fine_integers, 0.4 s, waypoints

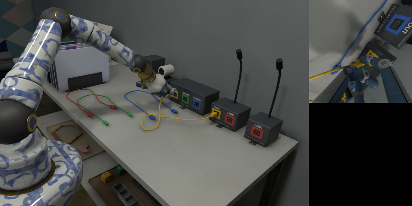R 717 112 56, 69 -2 -72, 72 -1 69, 20, tips 0 28 103, 12 0 143, -14 2 144. Base. Camera -18 -616 513, 60 67 -44, 75 -65 4
71708,11195,5629,17811,17523,6913,2029,0,2823,10250,1236,37,14319,-1372,189,14447,0,0,0

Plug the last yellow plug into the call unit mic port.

72632,11713,5208,18144,16876,7062,553,0,2829,10243,-758,-212,13230,711,-143,13361,-6,3,0
